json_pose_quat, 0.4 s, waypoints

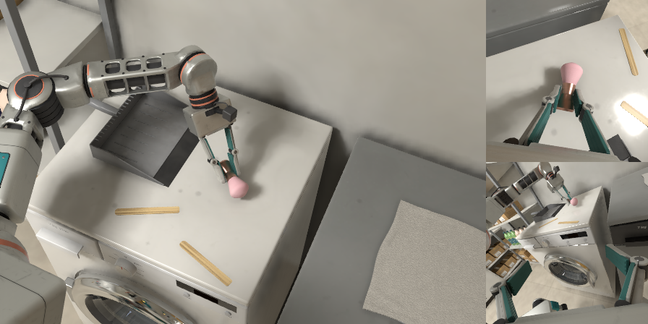R 471 -61 917, 22 93 -31, 92 -30 -24, 144. L 683 435 896, 13 -50 -86, -98 -18 -4, 28. Camera 413 -298 1952, 24 56 -79, 94 -35 3
{"right": {"position": [0.471, -0.061, 0.917], "rotation": [0.421, -0.693, -0.417, -0.411], "gripper": 0.144}, "left": {"position": [0.683, 0.435, 0.896], "rotation": [0.154, 0.738, -0.620, 0.217], "gripper": 0.028}}

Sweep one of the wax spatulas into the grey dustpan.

{"right": {"rotation": [0.420, -0.693, -0.416, -0.411]}, "left": {"position": [0.654, 0.389, 0.914], "rotation": [-0.013, 0.888, -0.429, 0.164], "gripper": 0.000}}
